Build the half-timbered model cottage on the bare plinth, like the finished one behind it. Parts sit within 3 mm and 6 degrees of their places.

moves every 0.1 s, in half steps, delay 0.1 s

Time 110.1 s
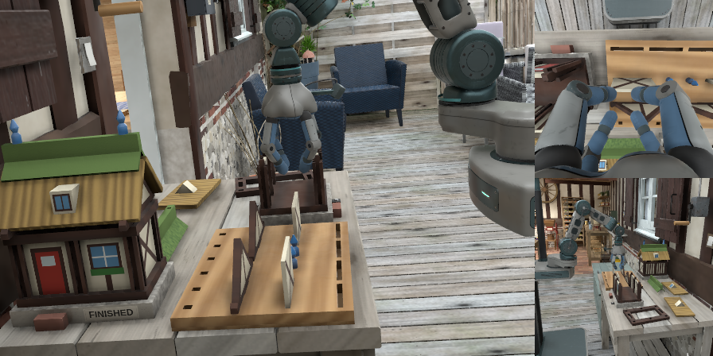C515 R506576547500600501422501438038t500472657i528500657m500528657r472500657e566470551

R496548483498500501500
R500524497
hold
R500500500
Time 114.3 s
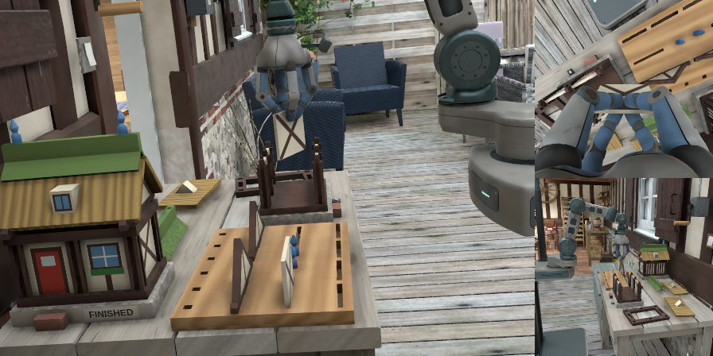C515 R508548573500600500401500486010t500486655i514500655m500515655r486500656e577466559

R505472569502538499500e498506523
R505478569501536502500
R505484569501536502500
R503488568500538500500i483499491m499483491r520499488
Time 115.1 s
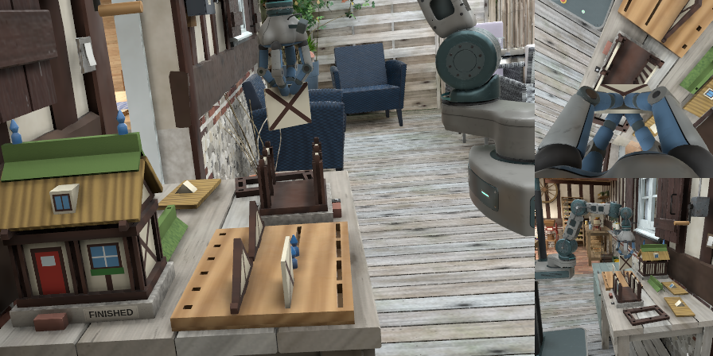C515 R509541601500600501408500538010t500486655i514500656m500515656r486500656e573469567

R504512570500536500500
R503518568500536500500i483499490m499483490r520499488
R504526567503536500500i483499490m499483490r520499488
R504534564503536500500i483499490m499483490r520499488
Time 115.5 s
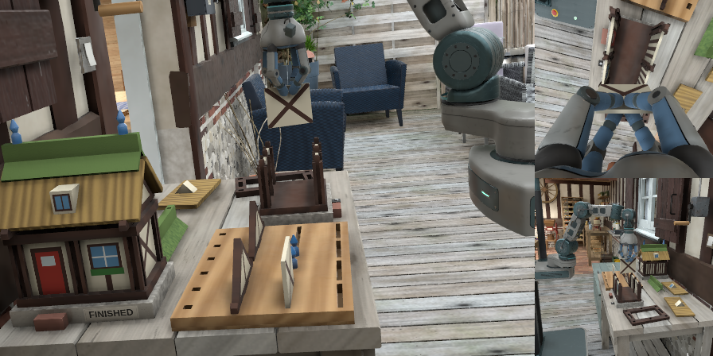C515 R510544617500600500424500565010t500486655i514500656m500515656r486500656e568474576

R503538544501526502500i483499490m499483490r520499488
R501536523501512502500i483499490m499483490r520499488
R501522507501504502500i483498490m499483490r520498488
Rt500510495i483498490m499483490r520498488
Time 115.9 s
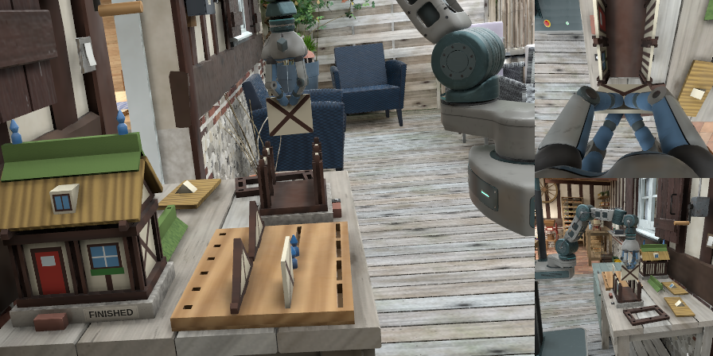C515 R511552626500600501435499576010t500486655i514500656m500515656r486500656e566476580

Ri483498490m499483490r520498488
R500498500i483498490m499483490r520498488
R500500500i483498490m499483490r520498487
R501508502502500499500i483498490m499483490r520498487
R503518503503500500500i483498490m499483490r520498488
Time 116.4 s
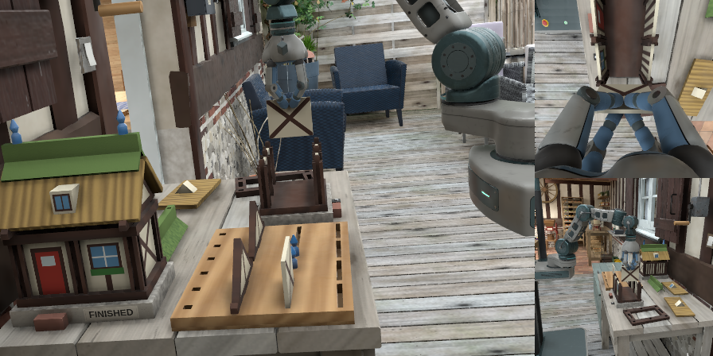C515 R511552626500600502435499576010t500486656i514500656m500515656r486500656e566476580

R501524502i483498490m499483490r520498488
R500524500i483498490m499483490r520498488
R500524500i483498490m499483490r520498488
R500528500i483498490m499483490r520498488e501510510
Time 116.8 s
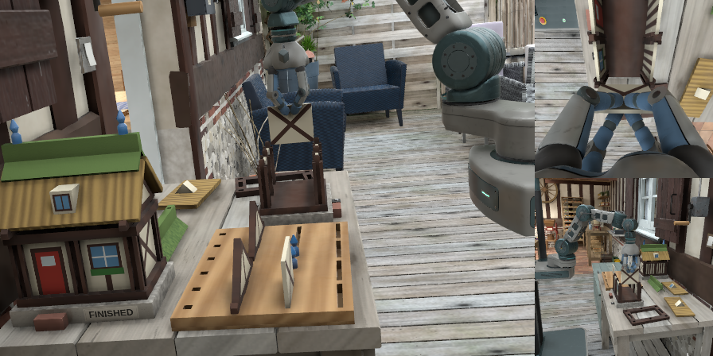C515 R511558626500600503435498576010t500485656i514500656m500515655r486500656e566477580

R500542500i483498490m499483490r520498488
R501558502i483498490m499483490r520498488
R498568501i483498490m499483490r520498488
R500570500i483498490m499483490r520498488
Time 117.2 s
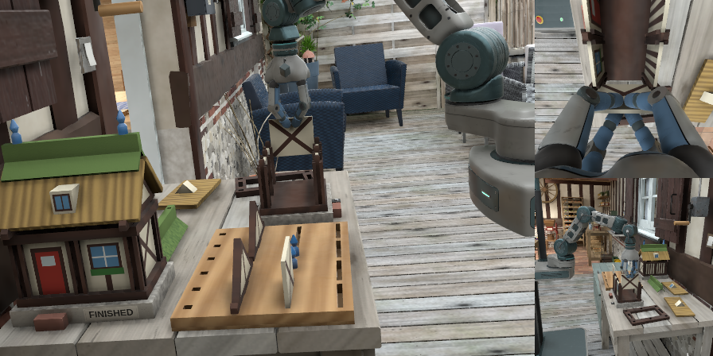C515 R511568626500600502435498576010t500485656i514500656m500515655r486500656e564480583

R500558500i483498490m499483490r520498488
R500544500i483498490m499483490r520498488
R500530500i483498490m499483490r520498488
R500520500i483498490m499483490r520498488
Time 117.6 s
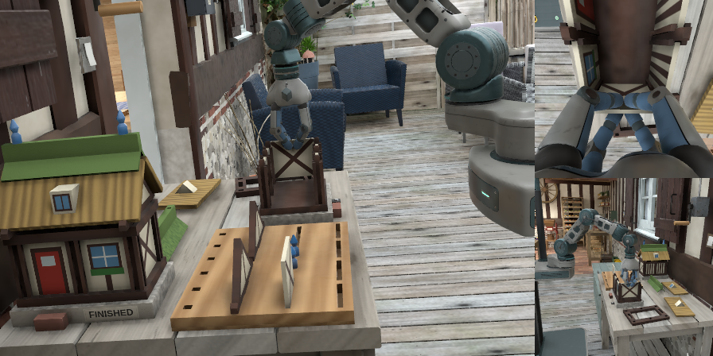C515 R511579626500600502435498576010t500486656i514500656m500515655r486500656e562482584

Ri483497490m499483490r520498488
R500502500i483497490m499483490r520497488
Ri483497490m499483490r520497488
Ri483497490m499483490r520497488
Rt500508496i487498493m499487493r515498491
Rt500503499i496499498m500496498r505499498
Rt500499500i501500500m500501500r499500500
Rt500497500i503500500m500503500r497500500
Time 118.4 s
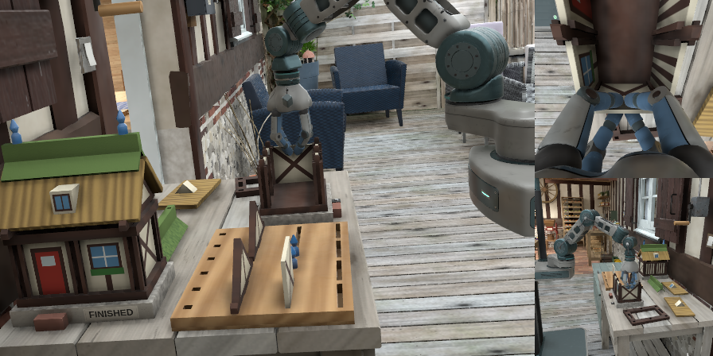C515 R511581626499600503435498576012t500485656i515500656m500516656r485500656e562483585

R500502500t500495500i505500500m500505500r495500500
Rt500491500i509500500m500509500r490500500
Rt500490501i510500501m500510501r489500500
Rt500494501i507500501m500506501r493500501
R500496500t500498501i503500501r498500501
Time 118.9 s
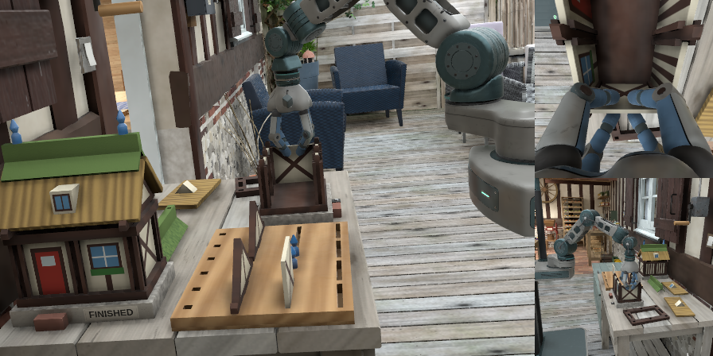C515 R511582626499600503435498576031t500475656i524500656m500525656r475500656e562483585

R500482500m500500501
R500466497
R499456483
R496456467t500497500i502500500m500503500r497500500
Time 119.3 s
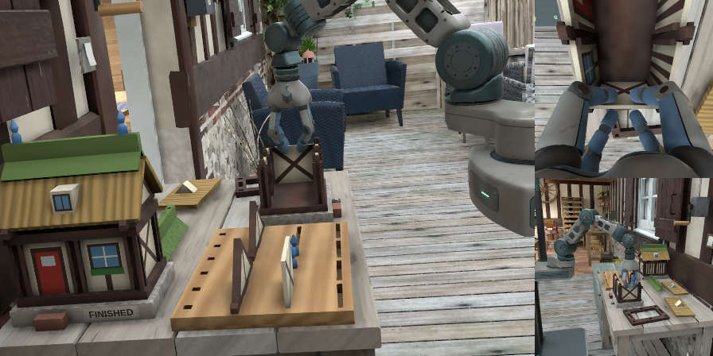C515 R511577626499600503435497576033t500474657i526500657m500526657r474500657e563481583

R493472435
R493488407499502498500
R490498391m500501500r499500500
R488504390e508480454
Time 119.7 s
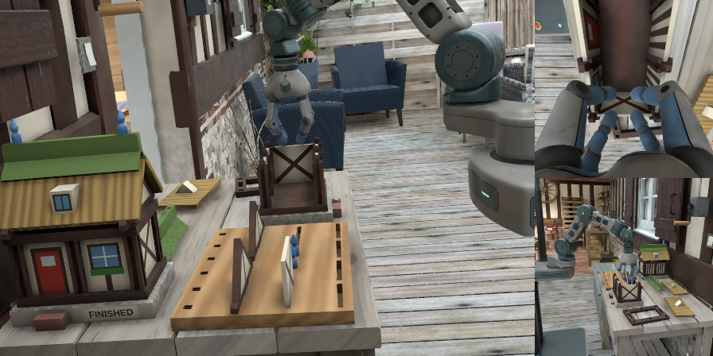C515 R509572610500600503436498577038t500471657i528500657m500529657r472500657e565474573

R490506391
R491504393
R490504391
R488506390
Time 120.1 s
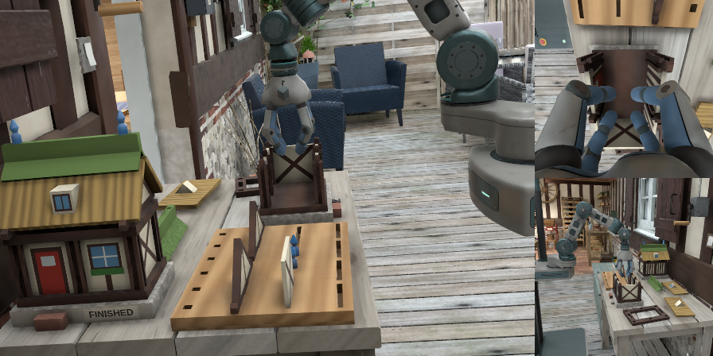C515 R508572590500600503436498577038t500471657i528500657m500529657r471500657e567472566

R491506390497502500500
R490504391
R490504391
R490504391
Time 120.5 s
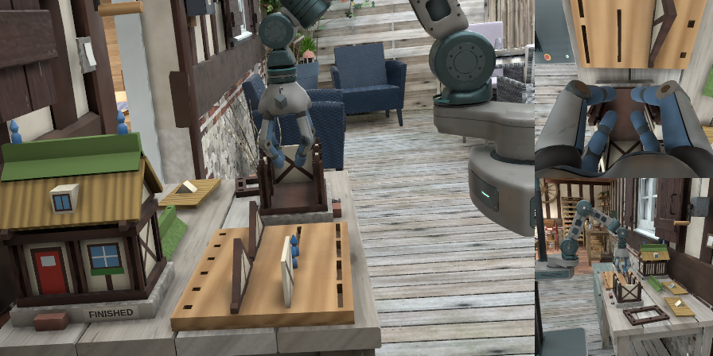C515 R506574566500600502437498577038t500471657i528500657m500529657r471500657e566469556

R490506391
R490506391
R490504391e481504461
R490504391
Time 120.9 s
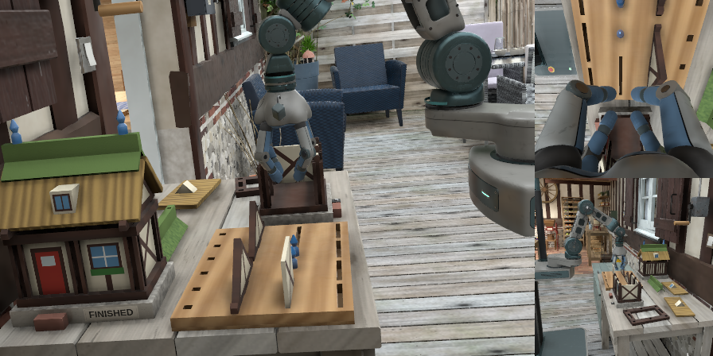C515 R504575543500600502437498577038t500471657i528500657m500529657r471500657e563468546

R491504393497502500500
R488506390
R490506391
R490504391
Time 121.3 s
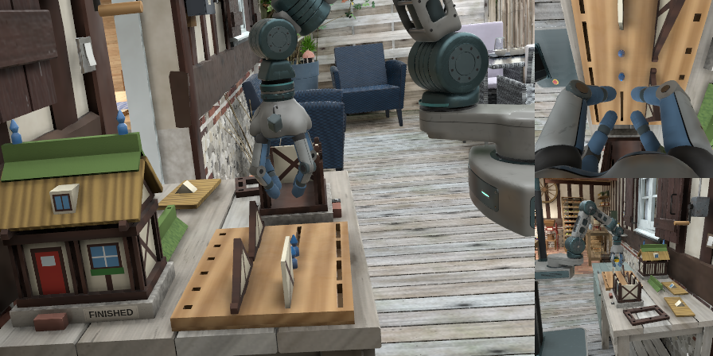C515 R501576516500600501438499578038t500471657i528500657m500529657r471500657e556469534

R490504391
R490506391
R491512396
R491520406498502501500
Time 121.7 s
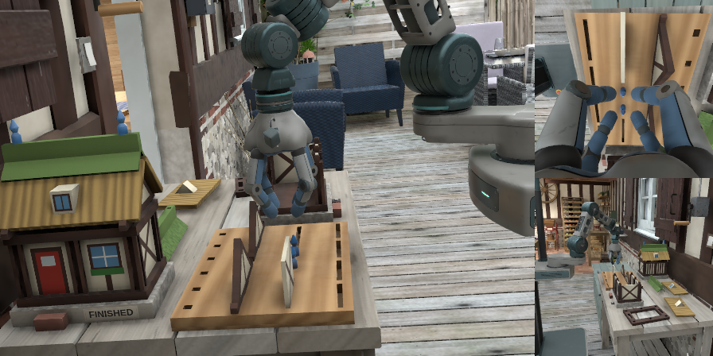C515 R500577495500600501438499578038t500471657i528500657m500529657r471500657e552471524

R494528434
R496528467
R499518490
R499506498
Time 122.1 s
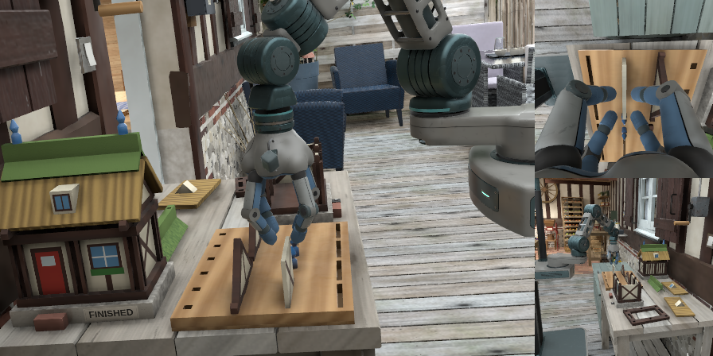C515 R498582481500600501438499579038t500471657i528500657m500529657r471500657e546474514

hold
hold
hold
hold
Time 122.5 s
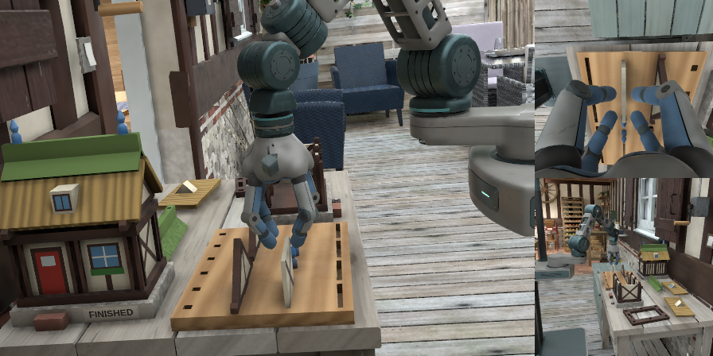C515 R498583480500600501438499579038t500471657i528500657m500529657r471500657e546475513

hold
hold
R500514500
R500528497
R500536497
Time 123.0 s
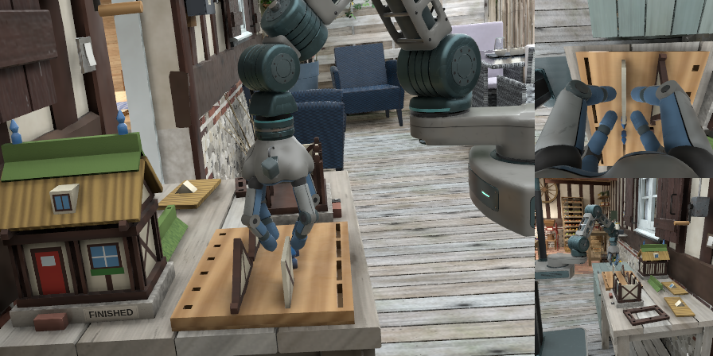C515 R498586480500600501438499579038t500471657i528500657m500529657r471500657e545476512

R500532500e489516496
R498518501
R500506500
hold
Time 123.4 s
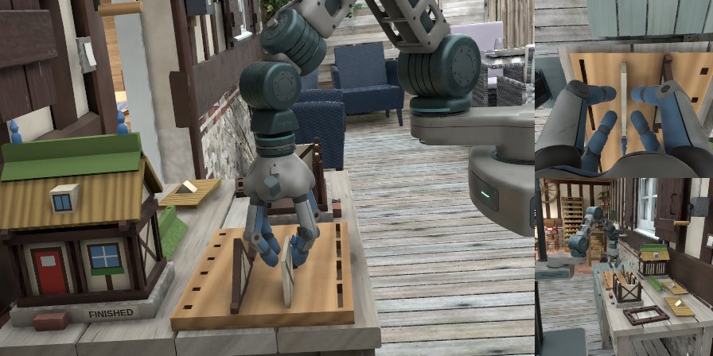C515 R498590480500600501438499579038t500471657i528500657m500529657r471500657e543478512

Rt500505500i495500500m500494500r506500500
Rt500511500i489500500m500488500r512500500
Rt500511500i489500500m500488500r512500500
Rt500511500i489500500m500488500r512500500
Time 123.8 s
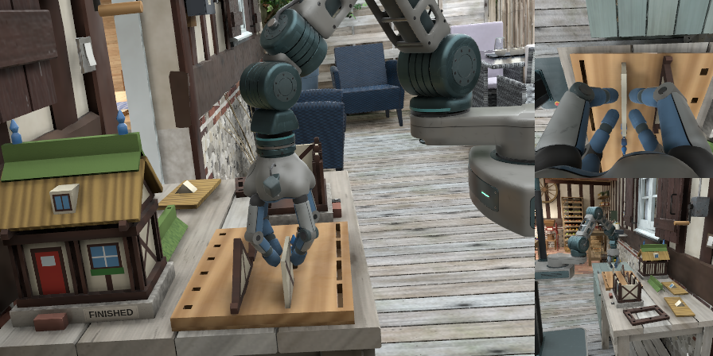C515 R498590480500600501438499579025t500478657i522500657m500522658r478500658e543478511

Rt500502499i497500498m500496498r504500498
Rt500506497i490500495m500490495r510500495
Rt500510494i483500490m500483489r518500489
Rt500513493i480500489m500479488r521500488
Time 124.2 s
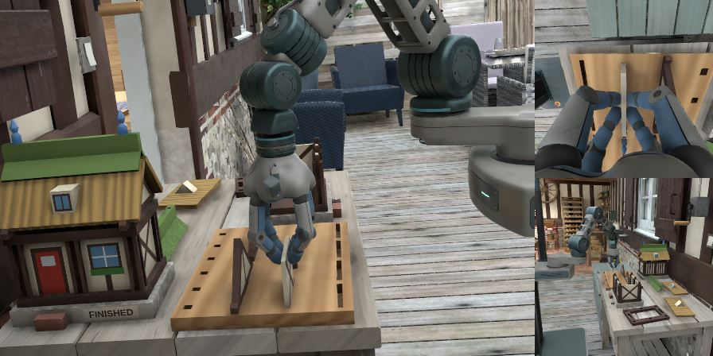C515 R498591480500600501438499579012t500484656i515500656m500515656r485500656e543478511

R501496502i482500490m500481489
R500484500t500511494
R500470500
R500462500
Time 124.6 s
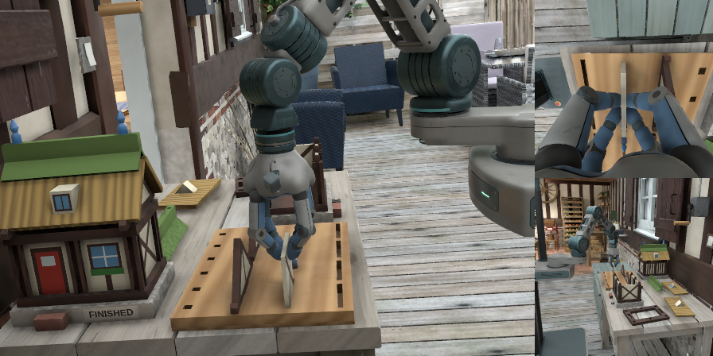C515 R498587480500600501438499579010t500485655i514500655m500514656r486500656e544477512

R500462500
R500476500
hold
hold
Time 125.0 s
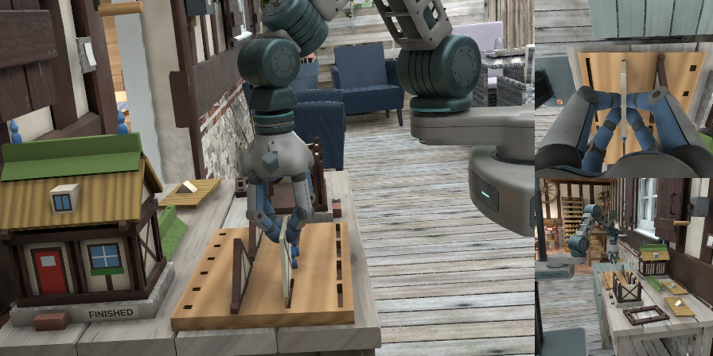C515 R498582480500600500438499579010t500485655i514500655m500514656r486500656e546475514

hold
R500490513499504498500
R502476527499512498500
R504458551500522500500
R507442567500530500500
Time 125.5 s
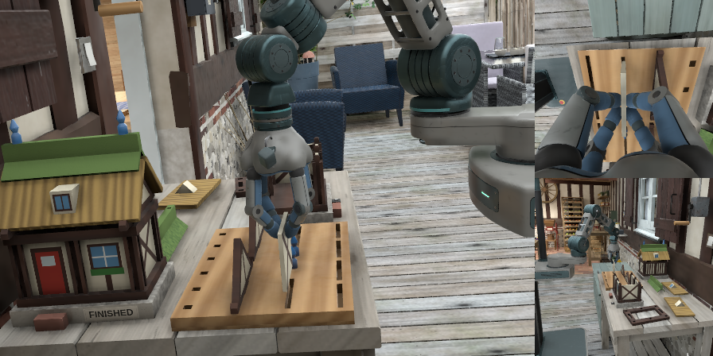C515 R498579484500600500443500582010t500485655i514500655m500514656r486500656e549472519

R507436577500534500500
R507436580500536500500
R507440580500536497500
R507442580500536497500
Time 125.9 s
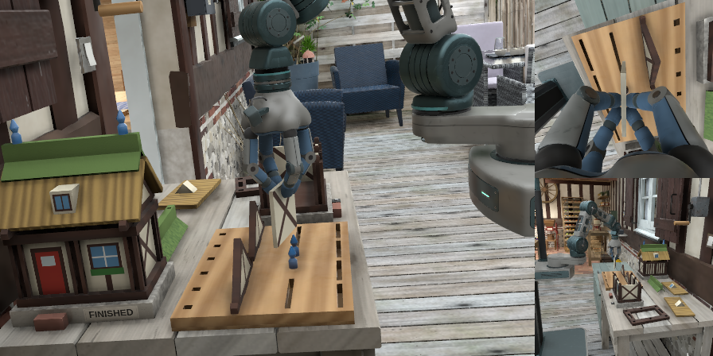C515 R500565501500600499466500594010t500485655i514500655m500514656r486500656e559467531

R506448581502536499500
R507454580502536499500
R507458580502536499500
R507462580502536499500
